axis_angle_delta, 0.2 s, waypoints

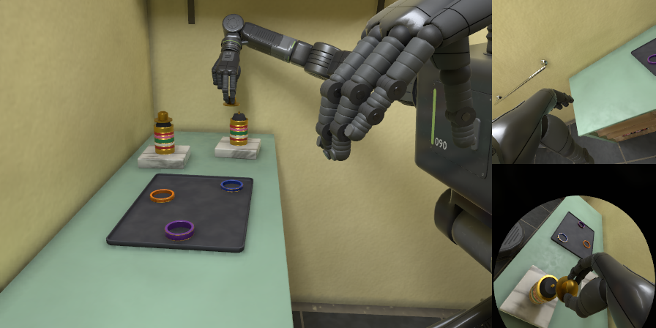R 446 -570 954, 0 0 -100, 30 95 0, 22, tips 16 29 123, 24 67 125, 6 66 125, -10 43 56, -22 42 51. L 396 300 1092, 0 0 -100, -100 0 0, 96, tips 15 12 123, 21 -106 124, 4 -106 125, -13 -107 122, -28 -104 102. Base. Camera 562 578 1179, -13 -92 -36, -99 13 2

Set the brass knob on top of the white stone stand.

right position: -0.5 0.1 -0.1; gripper: 0.7; thumb: 0.1 1.5 -0.5; index: -0.1 -0.8 -0.2; middle: 0.0 -0.7 -0.2; ring: 0.0 0.0 0.0; little: 0.1 -0.1 0.1
left position: 0.0 0.0 0.0
